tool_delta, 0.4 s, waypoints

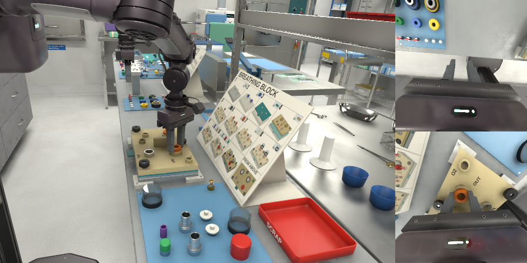R -45 395 783, 1 100 0, -61 1 -79, 32. L -273 299 1196, 1 100 0, 28 0 -96, 27. Base. Camera 1321, 2 40 92, 100 -6 0

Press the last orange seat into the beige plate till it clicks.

R501501507499500500468 L502500501500500500500 B500500500
